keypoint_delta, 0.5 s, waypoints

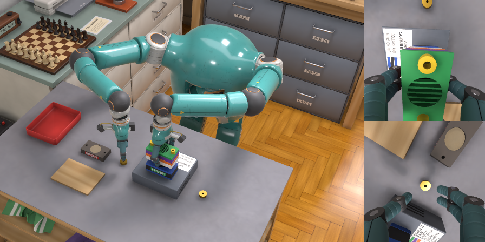R -169 1295 1222, 0 100 0, -14 0 99, 46, tips 0 -32 145, 12 31 146, -12 31 146. L -26 1244 1152, 1 100 0, -45 0 -89, 48, tips 0 33 145, 12 -32 147, -12 -32 146. Base. Camera 1366, 2 68 73, 100 -3 0

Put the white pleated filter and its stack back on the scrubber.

R500500500500500505501500496t500500500i500500500m500500500 L501507501506500513492500486t500476493i500519495m500519495
